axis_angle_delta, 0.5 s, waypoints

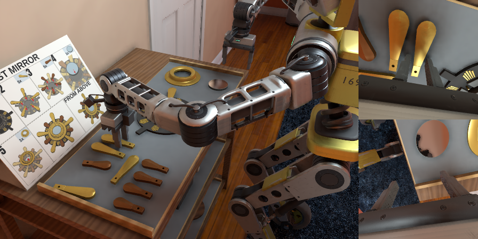R 315 -171 875, 0 0 -100, 100 -2 0, 90. L 528 357 811, 0 0 -100, 0 -100 0, 31. Base. Camera 63 972 1457, 32 -73 -60, -91 -41 1

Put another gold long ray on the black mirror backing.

right position: 0.0 0.0 0.0
left position: 0.0 0.0 0.8; rotation: 0.04 -0.10 0.99 0.9; gripper: 0.0
base: 0.0 0.0 0.0
